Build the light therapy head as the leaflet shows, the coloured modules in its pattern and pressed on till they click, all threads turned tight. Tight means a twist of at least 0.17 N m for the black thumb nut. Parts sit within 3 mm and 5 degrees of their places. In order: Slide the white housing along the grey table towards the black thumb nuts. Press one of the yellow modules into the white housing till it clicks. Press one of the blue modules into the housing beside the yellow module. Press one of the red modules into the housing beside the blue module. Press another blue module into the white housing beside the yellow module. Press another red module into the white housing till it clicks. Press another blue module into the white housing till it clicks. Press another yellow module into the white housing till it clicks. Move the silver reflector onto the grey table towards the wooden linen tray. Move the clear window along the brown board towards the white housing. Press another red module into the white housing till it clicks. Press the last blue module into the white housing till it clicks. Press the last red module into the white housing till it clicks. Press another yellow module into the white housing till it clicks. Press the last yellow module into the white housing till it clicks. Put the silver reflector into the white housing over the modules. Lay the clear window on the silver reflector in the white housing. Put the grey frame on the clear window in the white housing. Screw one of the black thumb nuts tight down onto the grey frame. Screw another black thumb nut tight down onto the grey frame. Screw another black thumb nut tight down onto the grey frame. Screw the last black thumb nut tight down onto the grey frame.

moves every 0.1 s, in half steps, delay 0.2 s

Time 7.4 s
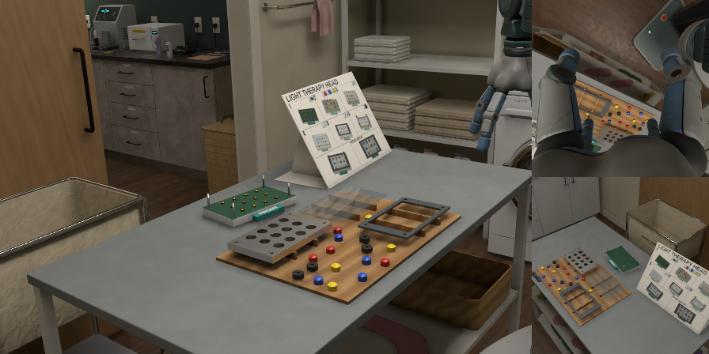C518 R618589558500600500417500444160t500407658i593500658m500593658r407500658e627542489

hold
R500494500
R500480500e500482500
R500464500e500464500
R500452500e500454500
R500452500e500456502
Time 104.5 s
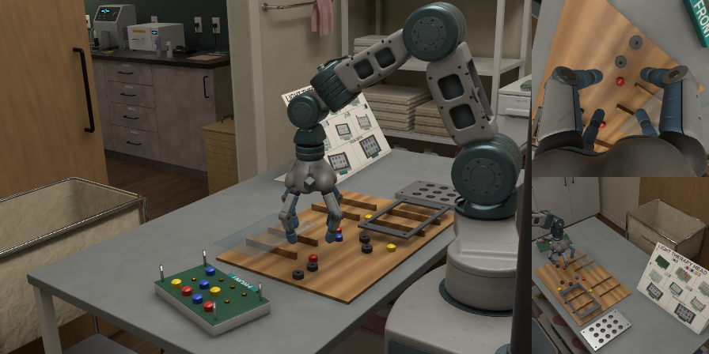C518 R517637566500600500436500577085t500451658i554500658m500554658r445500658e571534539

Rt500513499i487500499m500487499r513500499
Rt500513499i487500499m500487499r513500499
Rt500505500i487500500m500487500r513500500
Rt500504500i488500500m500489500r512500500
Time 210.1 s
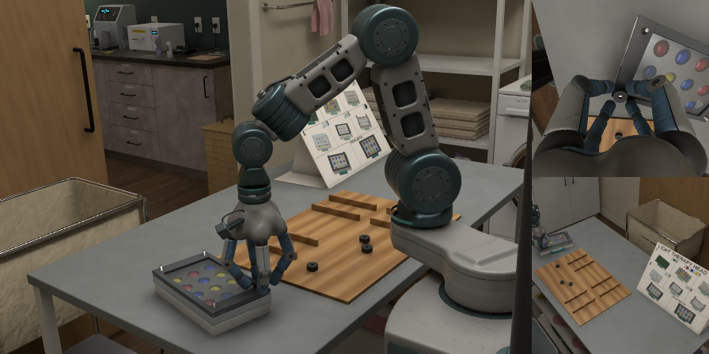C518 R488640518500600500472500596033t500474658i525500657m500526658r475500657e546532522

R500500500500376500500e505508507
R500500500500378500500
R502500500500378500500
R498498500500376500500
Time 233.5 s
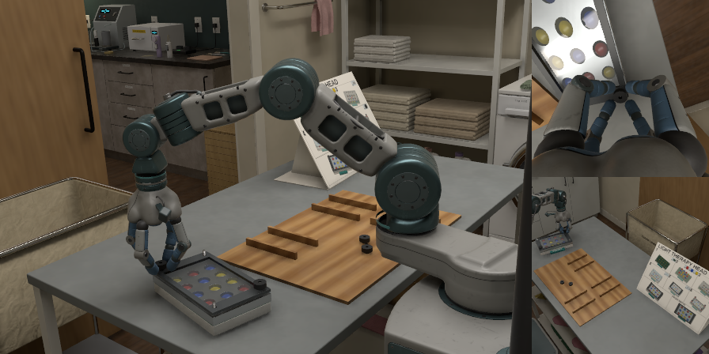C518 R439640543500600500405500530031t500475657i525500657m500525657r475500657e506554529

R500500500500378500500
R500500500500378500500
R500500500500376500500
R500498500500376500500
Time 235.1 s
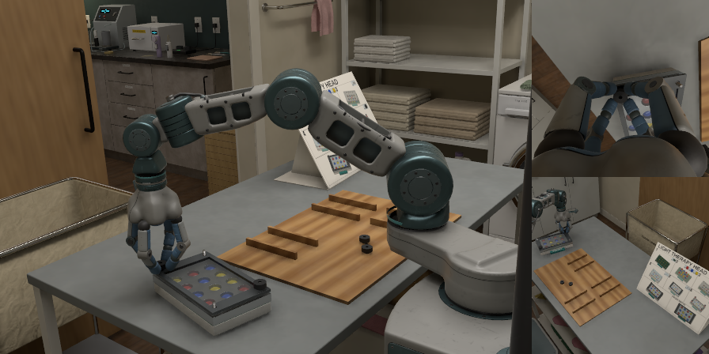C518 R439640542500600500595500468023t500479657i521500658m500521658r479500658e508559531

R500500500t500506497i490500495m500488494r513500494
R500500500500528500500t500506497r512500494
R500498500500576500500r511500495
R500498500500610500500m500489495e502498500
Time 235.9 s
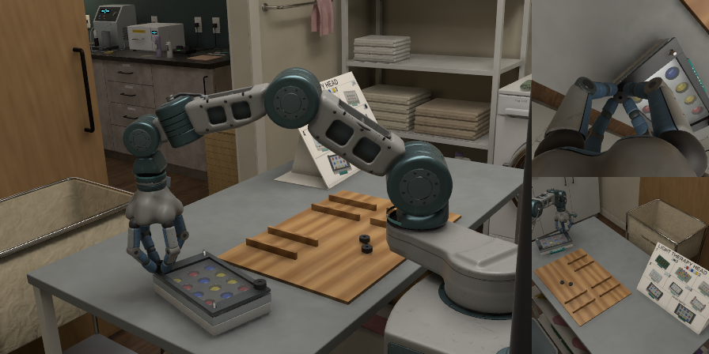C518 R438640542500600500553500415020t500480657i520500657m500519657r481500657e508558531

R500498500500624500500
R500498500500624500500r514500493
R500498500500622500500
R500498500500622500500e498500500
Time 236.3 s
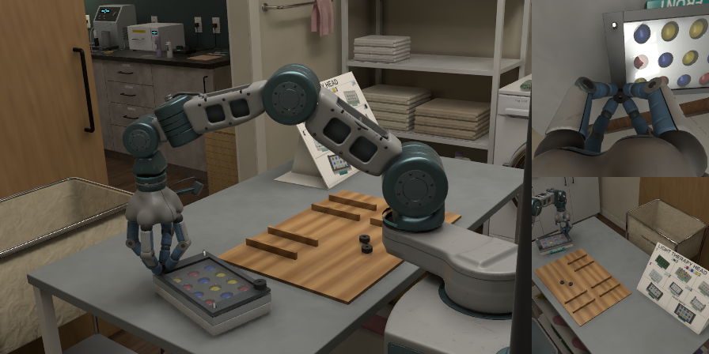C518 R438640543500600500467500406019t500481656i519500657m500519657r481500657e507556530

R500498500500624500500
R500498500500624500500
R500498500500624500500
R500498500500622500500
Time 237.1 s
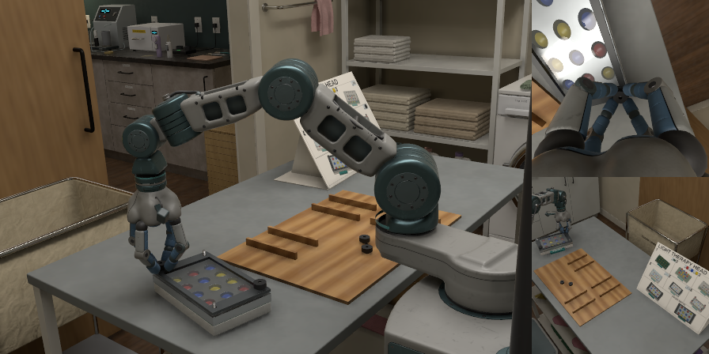C518 R438641543500600500415500553019t500480656i519500657m500519657r481500657e506554528

R500498500500622500500
R500498500500624500500
R500498500500624500500e499496496
R500498500500624500500
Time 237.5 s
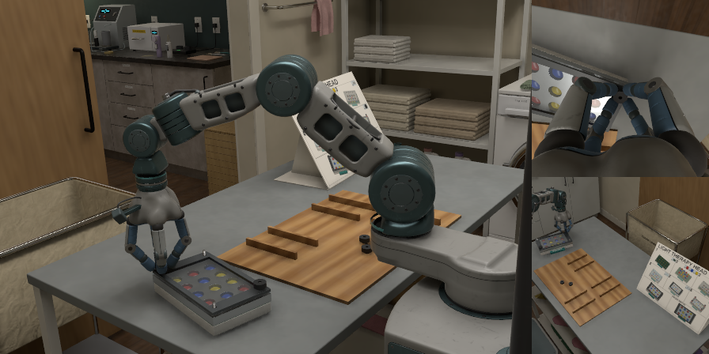C518 R439641543500600500489500599019t500481656i519500657m500519657r481500657e505552527

R500498500500622500500
R500498500500622500500
R500498500500624500500
R500498500500604500500t500504499i493500497m500493497r507500497
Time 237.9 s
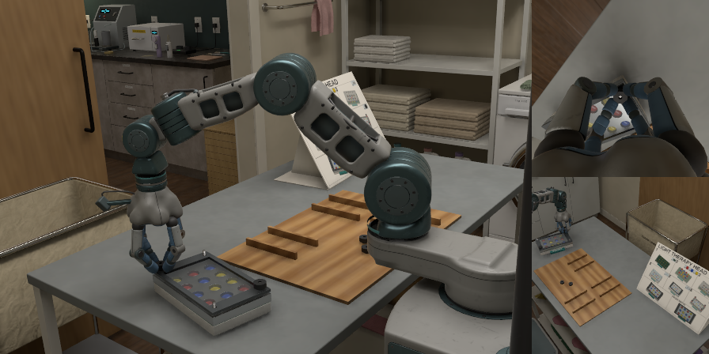C518 R439641543500600500571500571019t500481656i519500657m500519657r481500657e504551525

R500498500500566500500t500499500i499500500m500499500r499500500
R500498500500506500500t500498500i502500500m500502500r498500500
R500498500502438500500t500497500i503500500m500503500r497500500
R500498500502392500500
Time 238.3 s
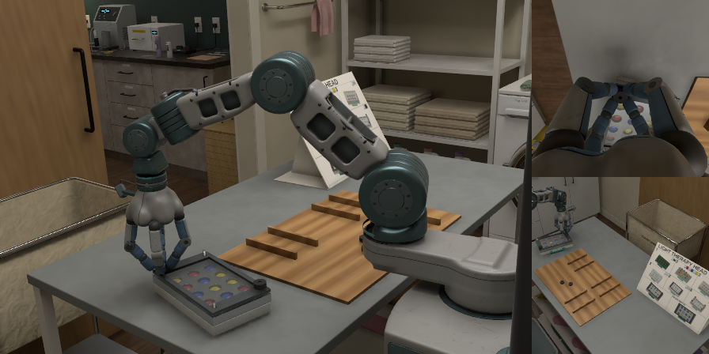C518 R439641543500600499600500506021t500480657i520500657m500520657r480500657e503550524

R500498502500378500500t500499500e507508516
R500500500498378500500t500499500i502500500m500503500r498500500
R502502500500378500500t500499500i502500500r498500500
R500500500500376500500t500498501i502500500r498500500
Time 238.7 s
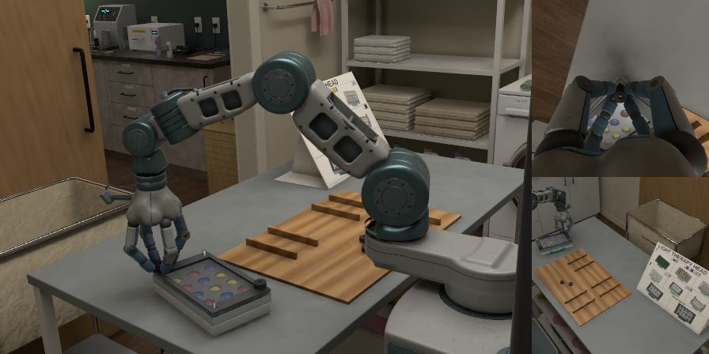C518 R438640543500600500577500564026t500477657i523500657m500522658r477500657e504550525

R500500500500376500500
R502500502500378500500r499500500
R502500500500378500500
R500500498500376500500
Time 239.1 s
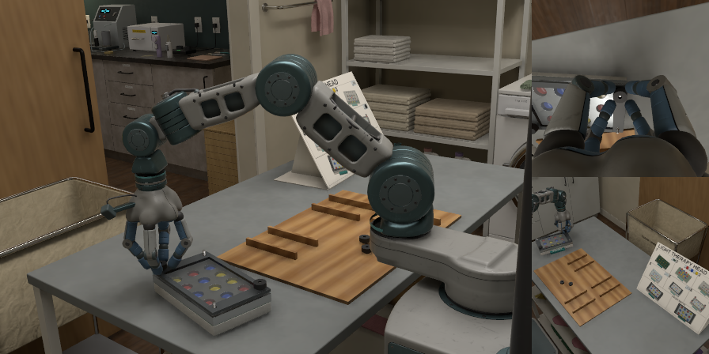C518 R438640543500600500498500600031t500475657i525500657m500525658r475500657e505552527

R500500500500376500500
R500500500500376500500e505512509
R500500500500378500500
R500500500500378500500
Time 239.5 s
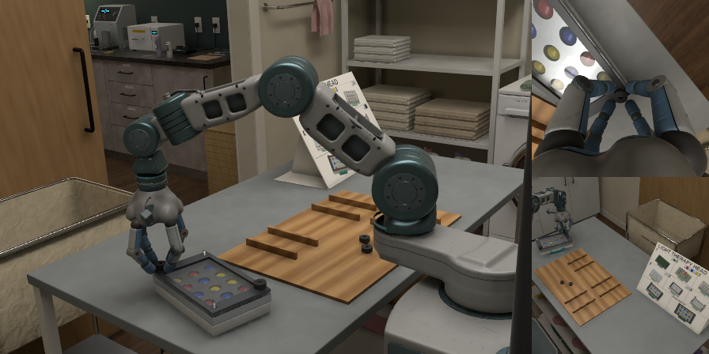C518 R438640543500600500420500561031t500475658i525500657m500525658r475500657e506553528

R498498500500378500500
R500500500500378500500
R500500500500376500500
R500500500502376500500
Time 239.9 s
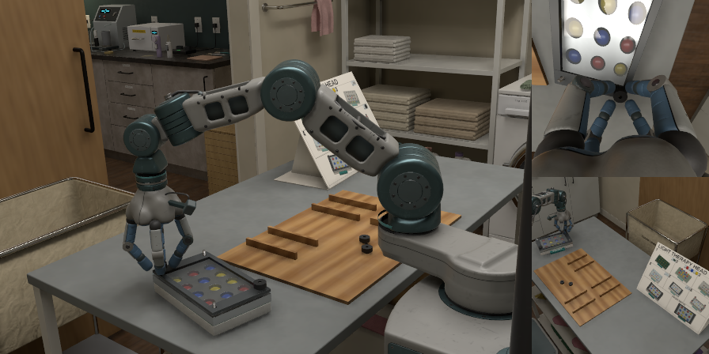C518 R438640543500600500403500476031t500475658i525500657m500525658r475500657e507555529

R500500500502376500500
R500500500500378500500e503512507
R500500500500378500500
R502500500500378500500
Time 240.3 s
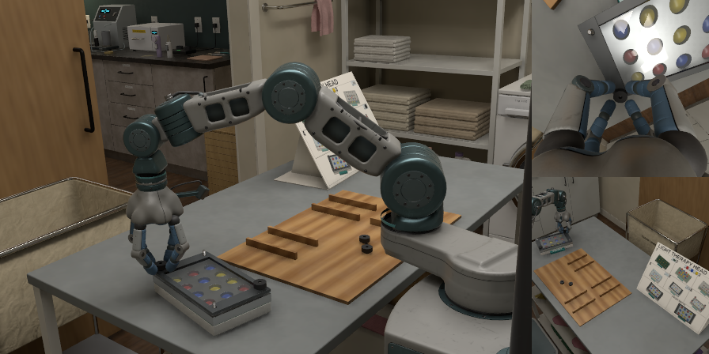C518 R438640543500600500459500409031t500475658i525500657m500525658r475500657e507556530

R500500498500376500500
R500500500500376500500
R500500502500378500500
R500500500500398500500t500505500i496500500m500495500r505500500
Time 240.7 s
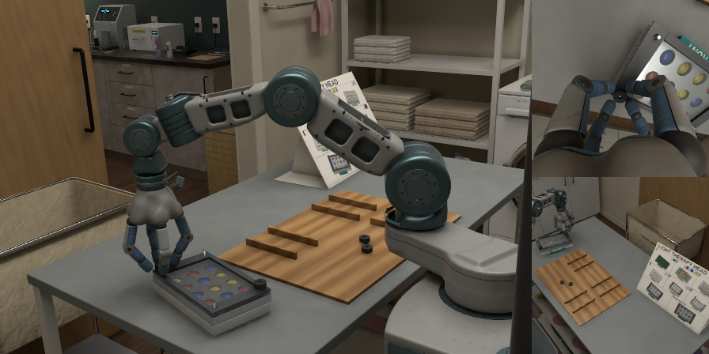C518 R438640542500600500545500411031t500475658i525500657m500525658r475500657e508558531

R500500498500434502500
R500500500500466502500t500506500i496500500m500495500r505500500
Rt500506500i496500500m500495500r505500500
Rt500501500i496500500m500494500r505500500
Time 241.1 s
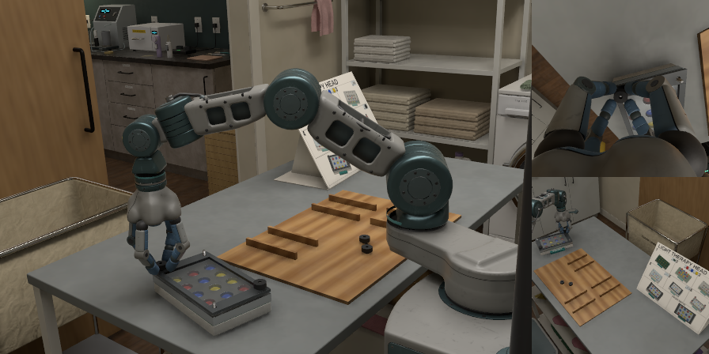C518 R438640542500600500593500463024t500479658i522500657m500522658r478500657e508559531

Ri498500500m500499499r500500499
Rt500506497i495500497m500493496r506500497
R500502500500508500500t500510495i490500494m500488493r512500494
R500500500500550500500t500512494i486500492m500483491r516500492e500506502
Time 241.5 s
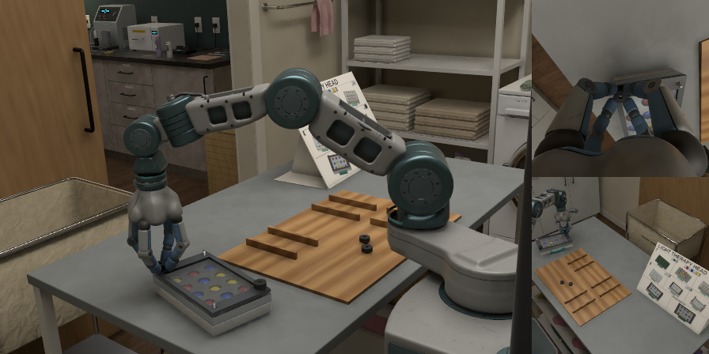C518 R438640543500600500595500468021t500480658i520500658m500520658r480500658e508559532

R500500500500596500500i486500493m500484492
R500500500500618500500
R500500500500622498500i487500494
R500500500500624498500
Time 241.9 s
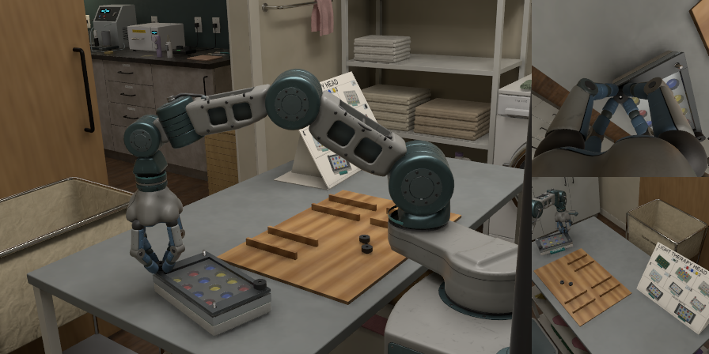C518 R438641543500600500571500429018t500482657i519500656m500519657r482500657e508559532

R500500500500624500500
R500498500500624500500
R500500500500622500500
R500500500500622500500e498496498
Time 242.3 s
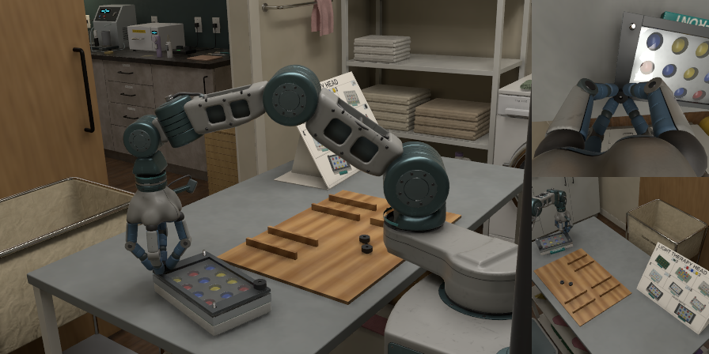C518 R438641543500600500489500401018t500482657i519500656m500519657r482500657e507557531

R500498500500624500500
R500500500500624500500
R498500500500622500500
R498500500500622500500
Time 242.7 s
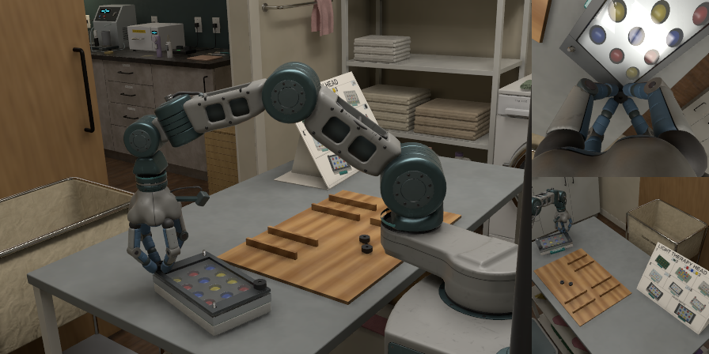C518 R439641543500600500415500447018t500482657i519500657m500519657r482500657e507556530

R498500500498624500500
R500500500500624500500
R500500502500622500500e498496498
R500500502500622500500
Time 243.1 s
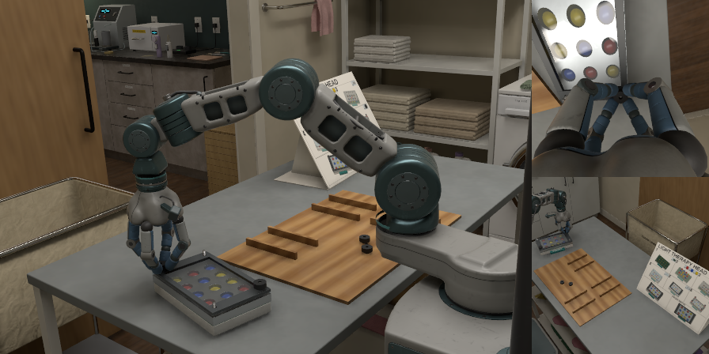C518 R439641543500600500406500533018t500482657i519500657m500519657r482500657e506554529

R500500502500624500500
R500500502500624500500
R500500502500624500500
R500500502500624500500
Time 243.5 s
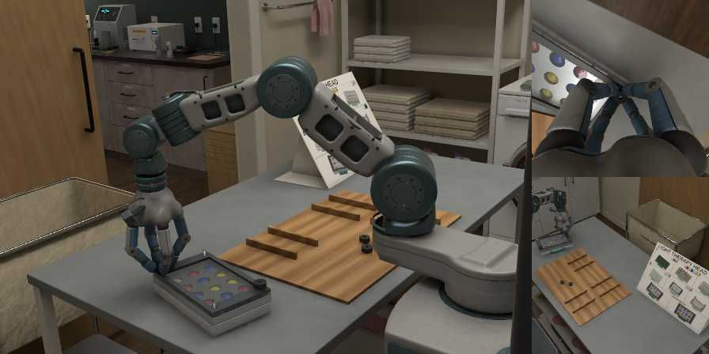C518 R439641542500600500467500594018t500482657i519500656m500519657r482500657e505553527

R500500500500624500500
R500500500502624500500e501496496
R500500500502622500500
R500500502500622500500
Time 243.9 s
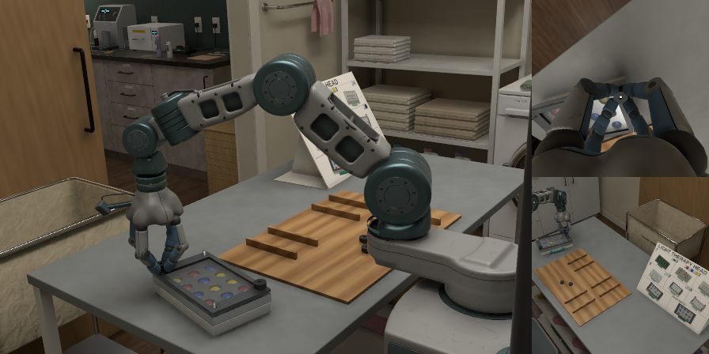C518 R438641542500600500554500584018t500482657i519500657m500519657r482500657e504551526

R500500500500618500500t500508497i490500496m500488495r511500495
R502498500500586500500t500503499i497500498m500496498r504500498
R502498500500538500500t500499500i501500500m500501500r499500500
R500498500500470500500t500497500i503500500m500503500r497500500
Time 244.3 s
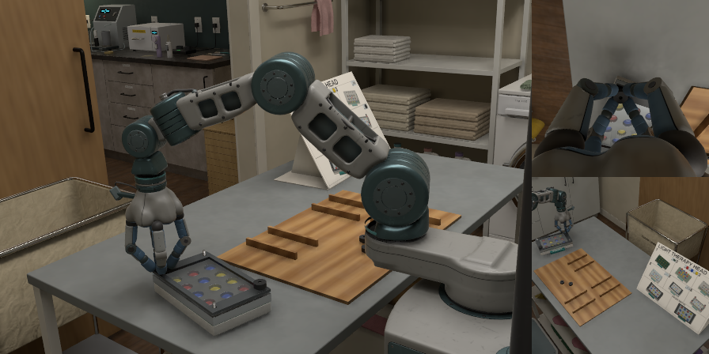C518 R438641542500600500599500515019t500482657i519500657m500519658r482500657e503550525

R500496500500410500500t500495500i505500500m500505500r495500500
R500498500500382500500t500494499i506500500m500505499r494500499
R500500500500376500500t500496500i503500501m500503500r496500500
R500500500500376500500
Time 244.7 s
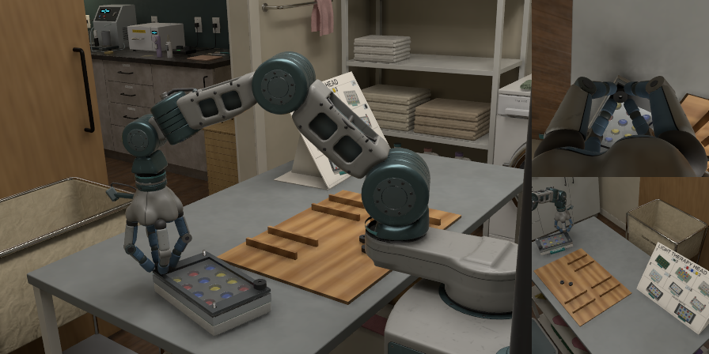C518 R438640543500600500589500546027t500477658i523500657m500523658r477500657e504550525

R500498500500376500500
R500500502500378502500
R500500500500378500500
R500500500500378500500e506512511
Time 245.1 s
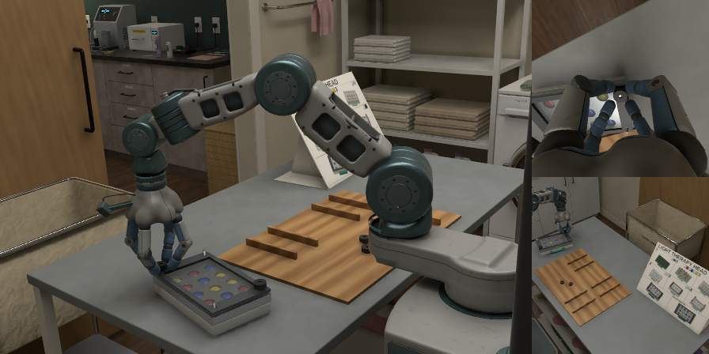C518 R438640543500600500519500598032t500474658i525500658m500525658r474500657e504551526

R500500500500376500500
R502500502500376500500
R500500500500378500500
R498500498500378500500
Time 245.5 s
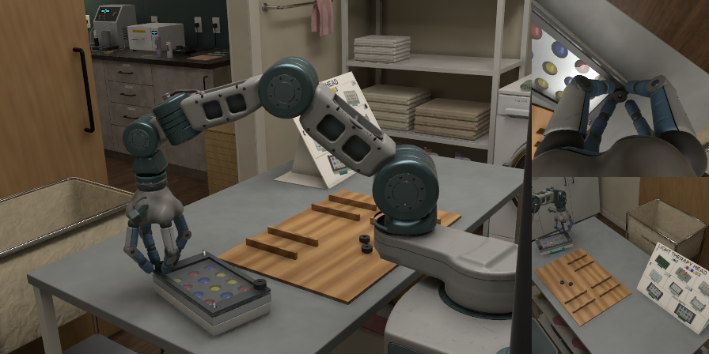C518 R439640543500600500435500576032t500474658i525500658m500525658r474500657e506553528

R500500500500376500500
R500500500500376500500
R500500500500378500500
R500500500500378498500
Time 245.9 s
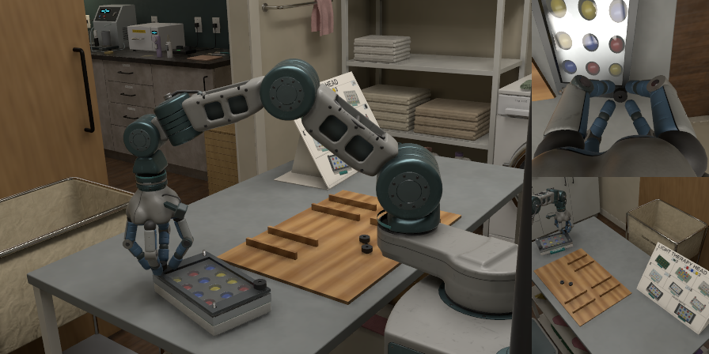C518 R438640543499600500400499497032t500474658i525500658m500525658r474500657e506554529

R500500500500376500500e505512507
R500500500500376500500
R502498500500378500500
R500500498500378500500
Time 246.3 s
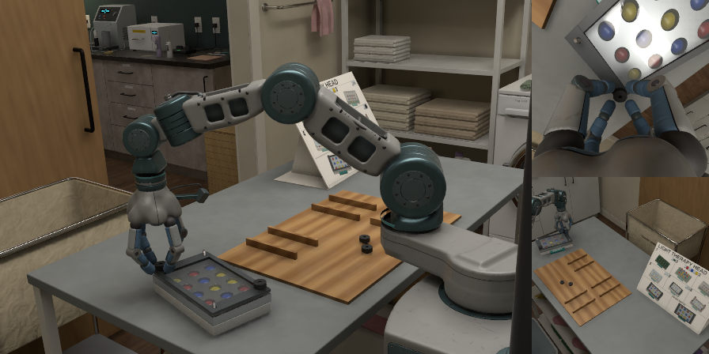C518 R438640543500600500440500420032t500474658i525500658m500525658r474500657e507556530

R500500500500378500500
R500500502500378502500
R500500500500376502500
R500500498502376500500
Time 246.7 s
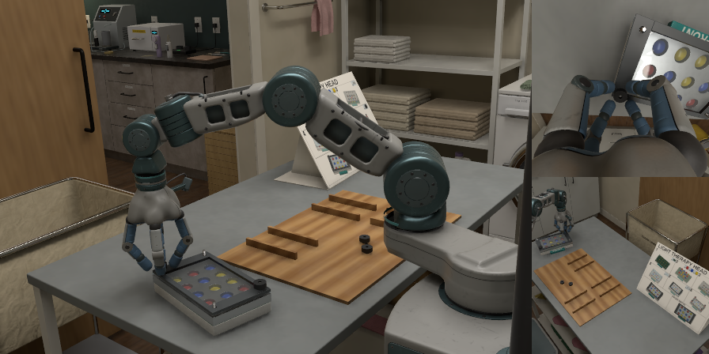C518 R439640543500600500525499403032t500474658i525500658m500525658r474500657e507557531

R500502500502384500500t500505500i494500500m500495500r504500500e502514502
R500502500500416500500
R502502502500452500500t500506500i494500500m500495500r505500500
R500500500500480500500t500506500i494500500m500495500r505500500
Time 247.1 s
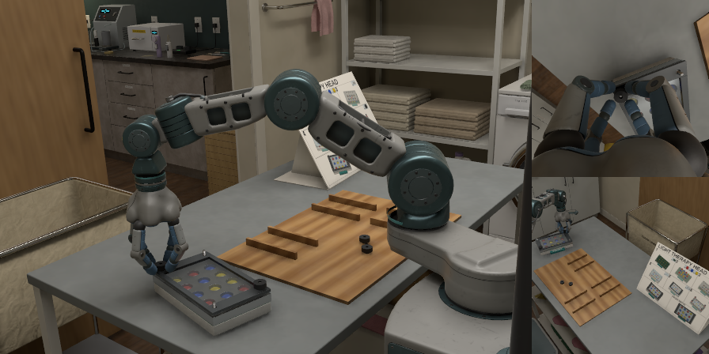C518 R438641543500600500589500455027t500477658i523500658m500523658r476500657e508559531

Rt500503500i499500500m500499500
Rt500503498i494500497m500495497r503500498
Rt500507496i488500494m500489494r509500495
Rt500509495i485500492m500485493r513500493
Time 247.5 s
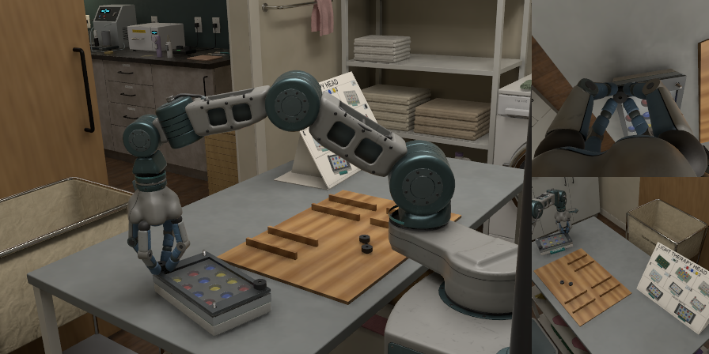C518 R438640543500600500595500468021t500481659i520500659m500521658r479500658e508560532

R500500500500526500500i486500493m500487494r512500494
R500500500500574500500t500506497i489500495m500489495r509500496
R500500500500610500500t500507497
R500500500500622500500t500508496i487500493m500487494r511500495
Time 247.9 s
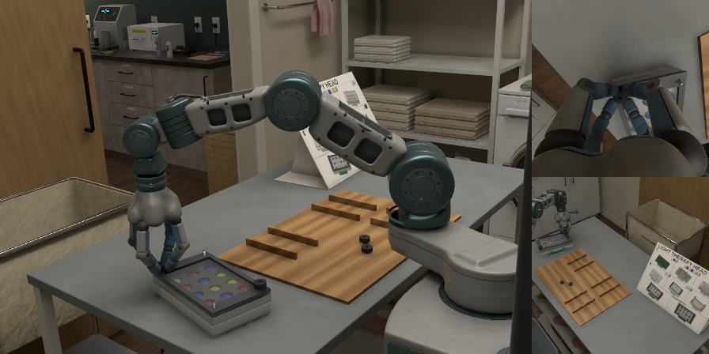C518 R438641543500600500589500455019t500482657i518500657m500519657r480500657e508560532

R500500500500624500500t500509496i485500492m500486493r513500494
R500500500500624500500m500485493
R500500500500624500500e500494498
R500500500500624500500
